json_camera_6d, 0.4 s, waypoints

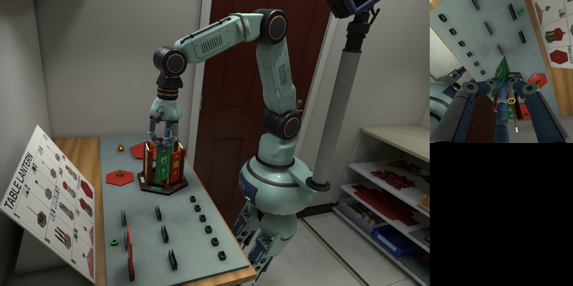R -157 5 831, -14 91 39, -79 -34 51, 0, tips 0 -10 146, 6 4 145, -5 4 146. Base. Camera 626, 13 -91 -40
{"arm": {"position": [-0.157, 0.005, 0.831], "rotation": [-0.595, 0.239, -0.768, -0.792, -0.339, 0.508], "gripper": 0.000, "thumb": [0.000, -0.010, 0.146], "index": [0.006, 0.004, 0.145], "middle": [-0.005, 0.004, 0.146]}, "base": [0.000, 0.000, 0.000]}

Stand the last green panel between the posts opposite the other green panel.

{"arm": {"position": [-0.169, -0.058, 0.876], "rotation": [-0.924, 0.029, -0.381, -0.357, -0.422, 0.833], "gripper": 0.014, "thumb": [0.000, 0.009, 0.135], "index": [-0.016, -0.009, 0.128], "middle": [0.016, -0.009, 0.128]}, "base": [0.000, 0.000, 0.000]}
